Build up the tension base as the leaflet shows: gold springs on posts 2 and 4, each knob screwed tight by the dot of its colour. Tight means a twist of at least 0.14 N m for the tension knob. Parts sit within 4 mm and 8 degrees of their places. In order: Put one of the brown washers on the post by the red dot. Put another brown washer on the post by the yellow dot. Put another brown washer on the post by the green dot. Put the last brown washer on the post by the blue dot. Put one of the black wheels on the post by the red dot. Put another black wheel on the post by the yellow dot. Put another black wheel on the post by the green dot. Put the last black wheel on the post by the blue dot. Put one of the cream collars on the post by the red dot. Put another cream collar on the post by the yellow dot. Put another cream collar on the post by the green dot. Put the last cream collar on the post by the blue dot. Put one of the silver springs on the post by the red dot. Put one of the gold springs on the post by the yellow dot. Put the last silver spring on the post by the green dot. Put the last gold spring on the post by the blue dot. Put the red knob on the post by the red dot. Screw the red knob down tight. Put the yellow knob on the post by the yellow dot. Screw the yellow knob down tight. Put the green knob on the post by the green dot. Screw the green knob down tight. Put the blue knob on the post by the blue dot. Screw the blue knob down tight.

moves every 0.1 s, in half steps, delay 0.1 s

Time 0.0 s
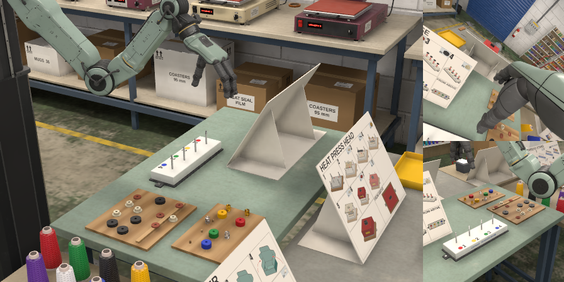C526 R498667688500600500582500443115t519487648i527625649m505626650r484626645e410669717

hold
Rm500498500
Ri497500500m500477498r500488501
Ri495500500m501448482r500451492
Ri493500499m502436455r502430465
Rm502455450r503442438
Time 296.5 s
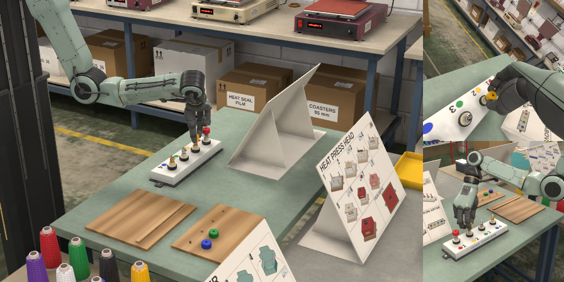C526 R481723720499600500524501597019t519538648i531576650m508577650r487548575e400673711

R497500501501584498500r500501497
R499500502498580499500m500494498r500501497
R499500502498574499500
R498500499499568497500r500501497
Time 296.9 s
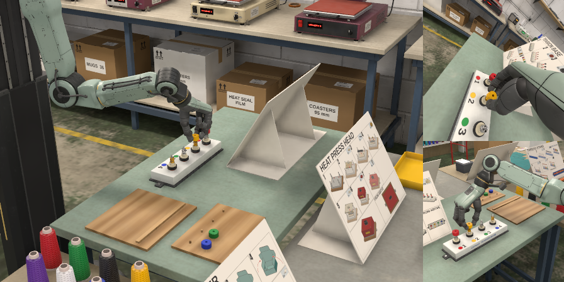C526 R481723721499600500576501565019t518538649i531575650m508576649r487549571e381678716

R497500501499564497500
R499500502498560499500
R499500502498558499500r500502498
R500500500498556499500
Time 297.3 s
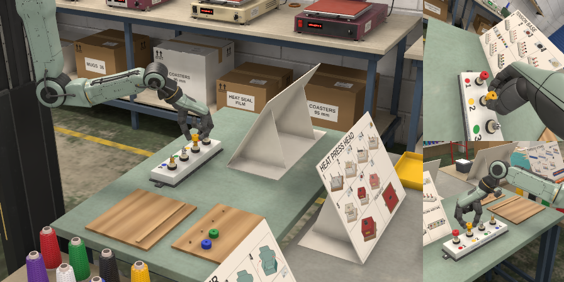C526 R481723721499600500598501522019t519538649i531576650m508576650r486550569e370679719

R500500500500554500500
R499500502500554500500
R499500502498554499500
R499500502498556499500
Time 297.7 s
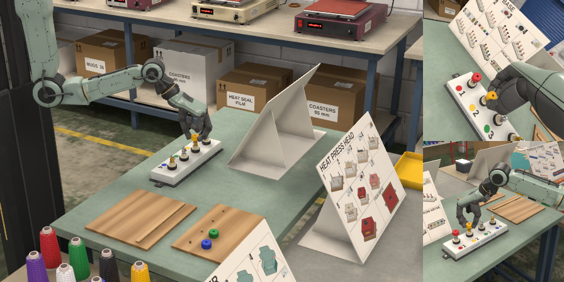C526 R481723721500600500598500479019t519538649i531576650m508576650r486552567e366679720

R499500502500558500500
R499500502500558500500
R499500502499562502500
R500500500501568503500
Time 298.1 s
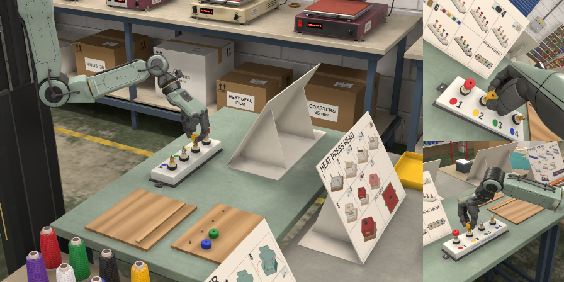C526 R481723721501600500579499439019t519538649i531576650m508576650r486552567e369679720

R502500501502574501500
R501500503499578502500
R501500503499582502500
R502500501501584503500
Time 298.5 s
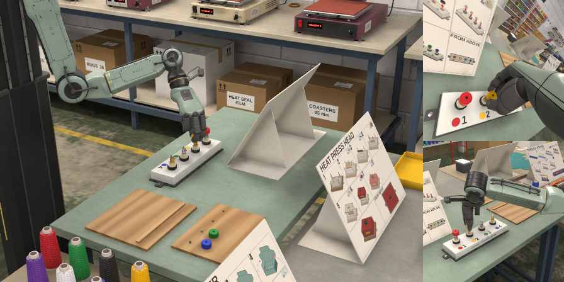C526 R481723721501600500533500406019t519538649i531576650m508576650r486552567e383678725

R502498501501572503500
R500498500501540503500
hold
hold
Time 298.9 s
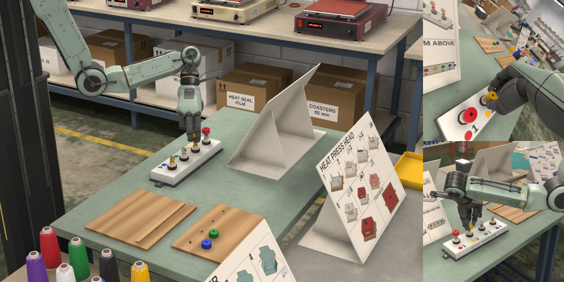C526 R482723721500600500491500400019t519538649i531576650m508576650r486552567e397674729

R499500502500498500500t502510497i499493498m500495498
R499500502500496500500t500504499i500497499m500498499
Rt499500500i499500500m500501500
R500500500500496500500t500499500i500501500
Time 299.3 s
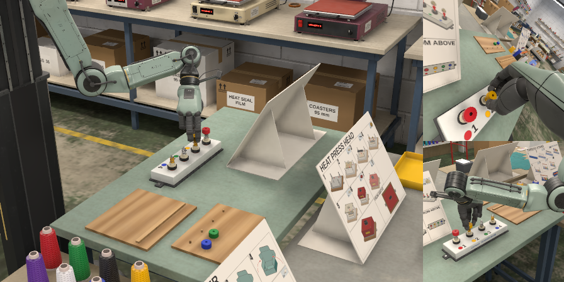C526 R481723721500600500492500400020t519537649i531576651m508576650r486552567e397674729

R500500500500496500500m500501500
R499500502500490500500t500499500i500501500m500501500
R498500499502460501500t500498500i500502500m500502500
R498500499502428501500t500495500i499505500m500505500r500499502
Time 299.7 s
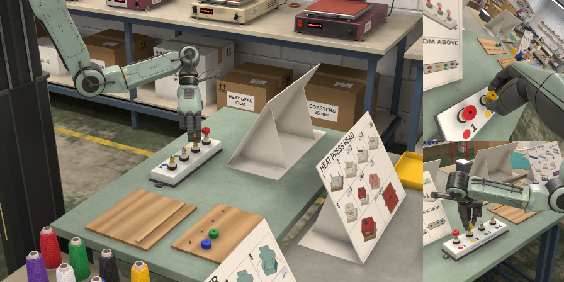C526 R481723722500600500501500400023t519536649i531579651m508578650r486552567e396674729

R498500499501416498500i500504499m500505500r500497507
R496500498499416497500i500502499m500503500r500497508
R496500498499422497500m500499500r500498508
R498500499501428498500i500499500r500500506
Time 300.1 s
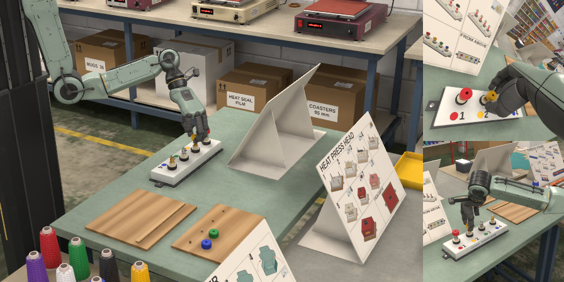C526 R481723721499600500559501419032t519531649i531582650m508583650r487549574e380678724

R501498498501432498500r500500504
R501498498501436498500
R498500499501440498500
R498500499501442498500
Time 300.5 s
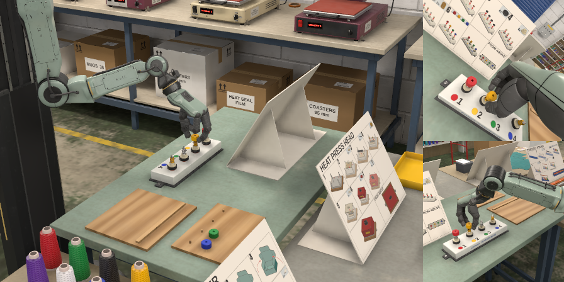C526 R481723721499600500591501458031t519531649i531581650m508581650r487549579e369679720

R501498498502444496500
R501500498501446498500
R499500497500446500500
R501500498500444500500
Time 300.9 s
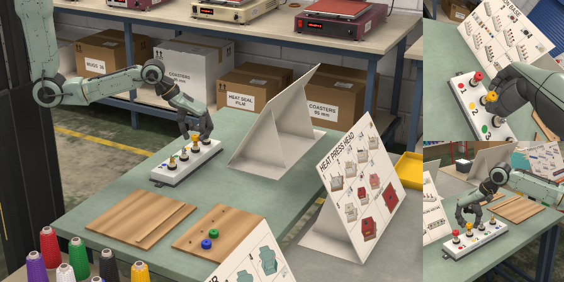C526 R481723721499600500600501500031t519531649i531581650m508581650r487548579e366679720

R501500498501444498500
R502500496503444499500
R502500496502440501500
R501500498499436502500
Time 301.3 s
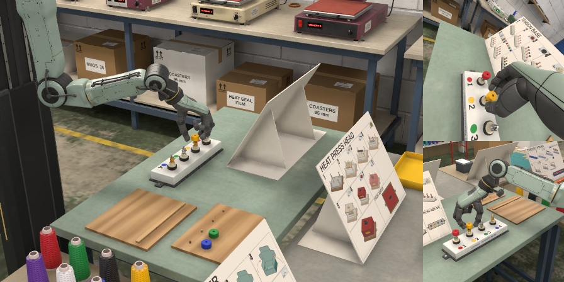C526 R481723721500600500591500542031t519531649i531581650m508581650r487548579e371679719

R501500498499430502500
R501500498501422503500
R501500498501416503500
R503500499499414502500
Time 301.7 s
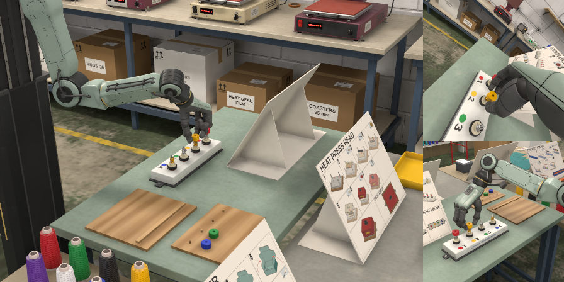C526 R481723720500600500554500584031t519531649i531581650m508581650r487548579e384678715

R503500499499414502500
R503500499501412503500
R502498501501428503500
R500498500499464502500
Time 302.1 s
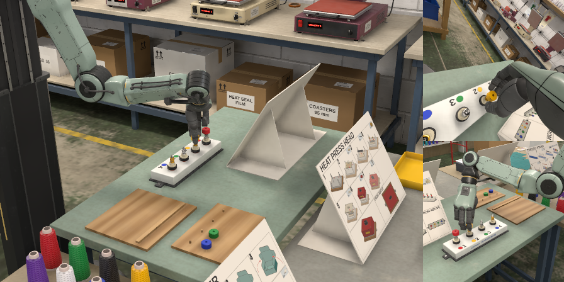C526 R482723720501600500491500600031t519531649i531581650m508581650r487548579e404672710

hold
R497498501
hold
hold
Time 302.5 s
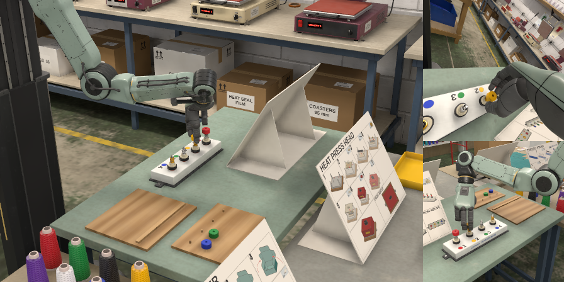C526 R481723720501600500482500598031t519531649i531581650m508581650r487548579e408670710

R501502498499502502500t501501500i500499500m500499500
Rt501505500i500495500m500495500
R500500500500504500500
Rt500505500i500495500m500495500
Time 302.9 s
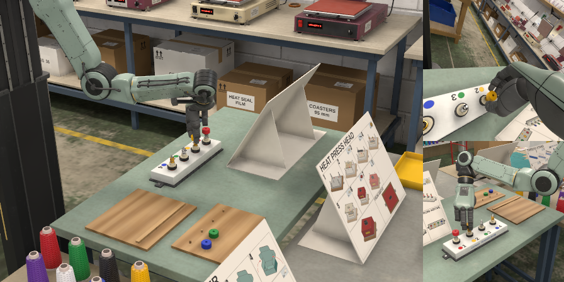C526 R482723720500600500483500599025t520534649i531579650m508578650r487548579e408670710

R500500500500504500500t500504500i500500499m500499500
R500500500t500502499i500498499m500498499
R500500500500504500500t501507498i499496499m500496498r500500498
R500500500500510500500t501511497i499493499m500494498r500500496
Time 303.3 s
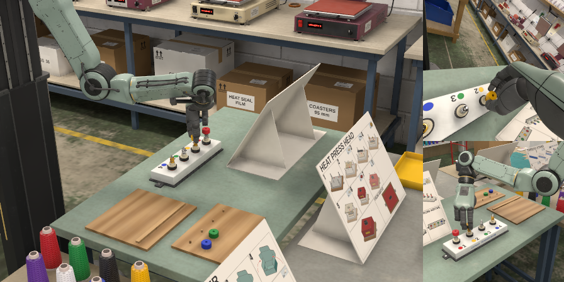C526 R482723720500600500486500599022t520536649i531577650m508577650r487549579e408670710

R498500499500538500500t501512497m500494498
R498498499500570500500m500494498r500500497
R497498501501586498500i499493498r500500497
R497500501501588498500r500500497
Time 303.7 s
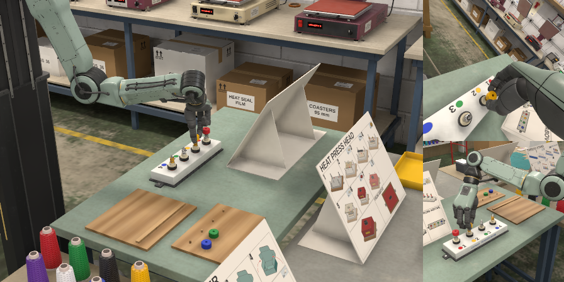C526 R481723720499600500523501597020t519537648i531576650m508576650r487549575e400673711

R497500501501584498500t502512497r500501497
R497500501498580499500r500501497
R497498501498574499500
R497498501499568497500t503512497r500501497
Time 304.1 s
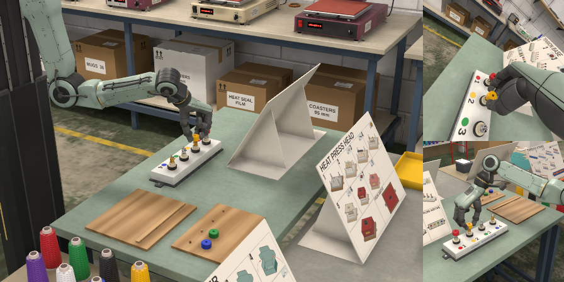C526 R481723720499600500576501565019t519537648i531576650m508576650r487550571e381678716

R497500501499564497500
R499500502498560499500
R499498502500558500500r500501499
R499498502500556500500
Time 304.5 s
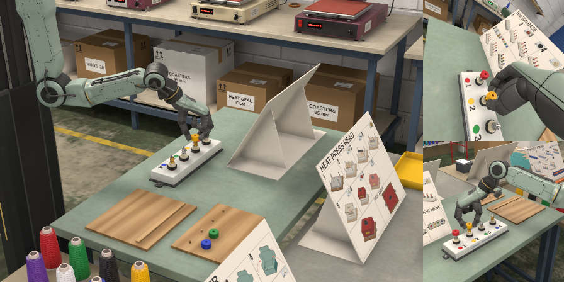C526 R481723721499600500598501522019t519537648i531576650m508576650r487550568e370679719

R499500502498556499500
R499498502498556499500
R499498502498554499500
R499500502498554499500
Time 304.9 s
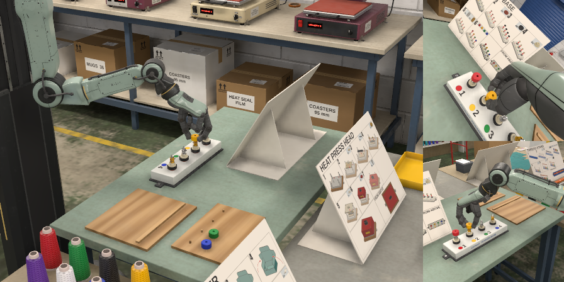C526 R481723721500600501598500479019t519537648i531576650m508576650r487551568e366679720

R499500502500556500500
R499498502500558500500
R501498503499564502500t504511497
R501500503499570502500
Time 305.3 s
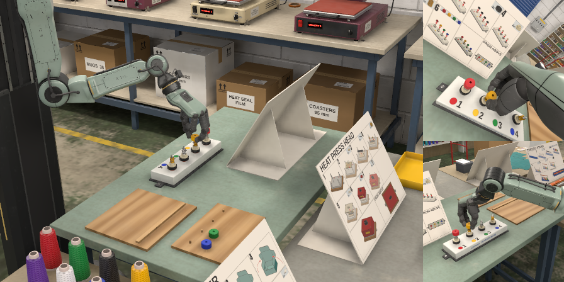C526 R481723721501600501579500439019t519538648i531576650m508576650r487551568e369679720

R501500503499574502500
R502498501499578502500
R502498501501582503500
R504500502501584503500
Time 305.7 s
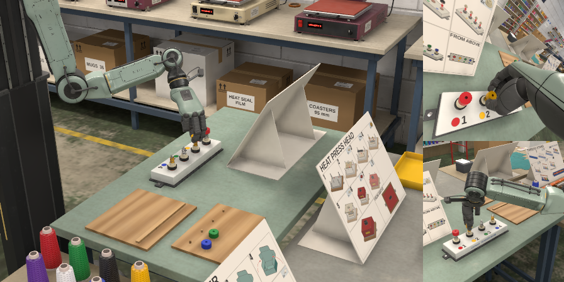C526 R481723721501600500533500405019t521537649i531576650m508575650r486551568e382678725

R502498501501572503500
R502498501499540502500
hold
hold
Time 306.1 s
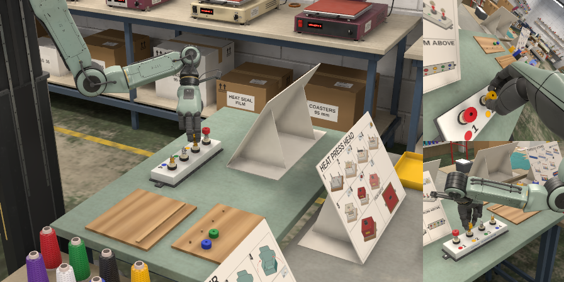C526 R481723721501600499491499400019t520537649i531576650m508576650r487551568e397674729

R500498500502498501500t502510497i498494498m500495498
R500500500502496501500t501504499i499498499m500498499
Rt499500500i501500500m500501500
R499500502500496500500t500499500i501500500
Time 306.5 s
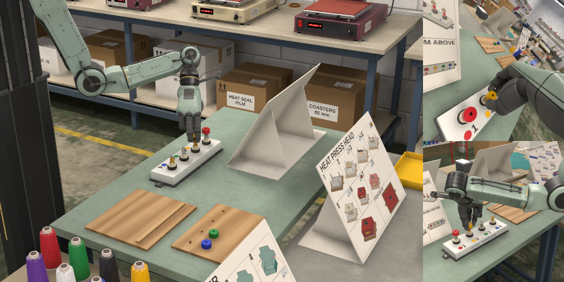C526 R481723721500600500493500400020t520537649i531577650m508576650r487551568e397674729

Ri500501500m500501500
R500500500500492500500t500499500m500501500
R500500500500460500500t500498500i499502500m500502500
R498500499500428500500t500496500i500504500m500504500
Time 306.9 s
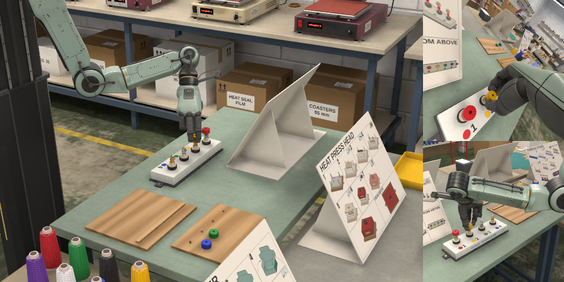C526 R481723721500600500500500400024t520535649i531578650m508578650r487551568e396674729

R496500498500416500500t500497500i500503500
R496498498501416498500t500498500i500501500r500499502
R498500499501422498500t500499500r500498506
R498500499501426498500r500497508
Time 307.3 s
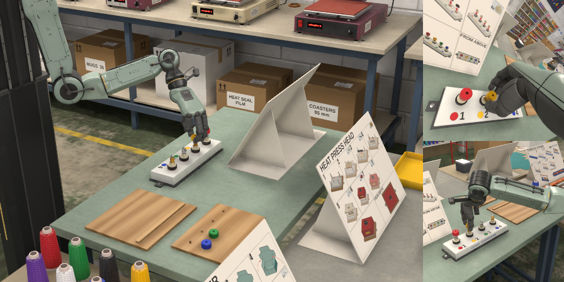C526 R481723721499600500559501419030t520532649i531581650m508581650r487551569e380678724

R498500499501432498500t499499500r500498507
R499500497499438497500r500500505
R499500497499440497500r500500503
R498500499501442498500r500500502
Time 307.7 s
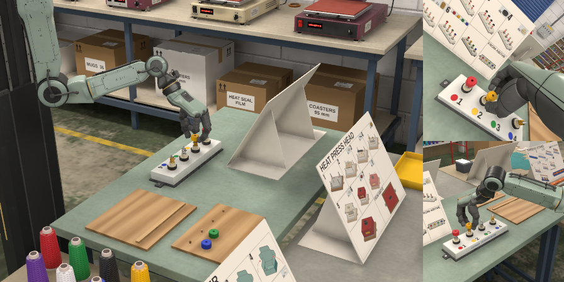C526 R481723721499600500591501458031t519531649i531581650m508582650r487548578e369679720

R501498498501444498500
R499500497501446498500r500500501
R499500497502446501500
R501500498502444501500
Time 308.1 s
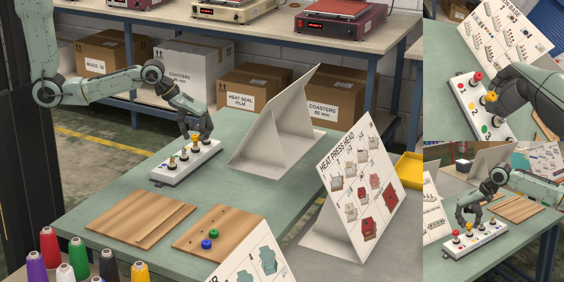C526 R481723721500600500600500500031t519531649i531581650m508582650r487548579e366679720

R501500498500444500500
R501500498500444500500
R501500498500440500500
R501500498502436501500
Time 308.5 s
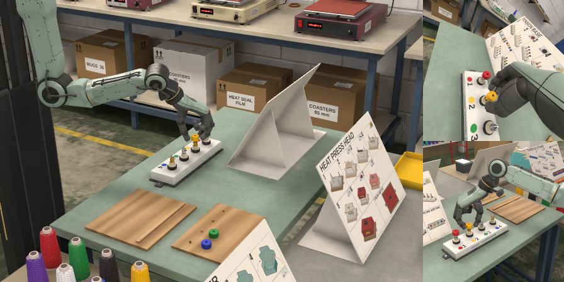C526 R481723721500600499591500542031t519531649i531581650m508582650r487548580e371679719

R501502498502430501500
R501500498499422502500
R503500499499416502500
R503500499501414503500
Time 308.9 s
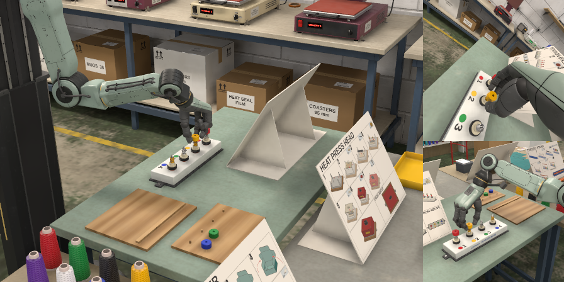C526 R481723720501600499554500584031t519531649i531581650m508582650r487548580e384678715

R503500499501414503500
R503500499499412502500
R500498500499428502500
R500498500498464504500
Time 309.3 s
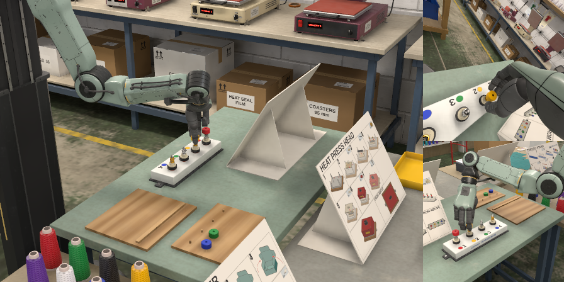C526 R482723720501600500491500600031t519531649i531581650m508582650r487548580e404672710

hold
hold
hold
hold
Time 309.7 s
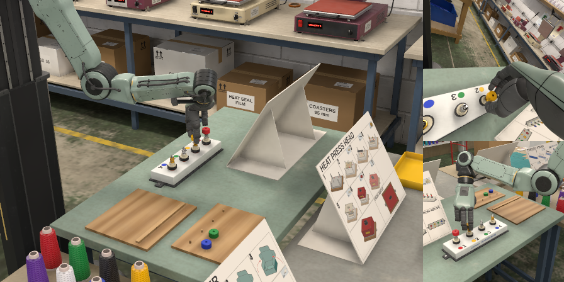C526 R481723720500600499482501598031t519531649i531581650m508582650r487548580e409670710

R500500500500502500500t500503500i499497500m500497500
Rt500505500i499495500m500495500
R500500500500504500500i500495500m500495500
Rt500504500i500495500m500495500
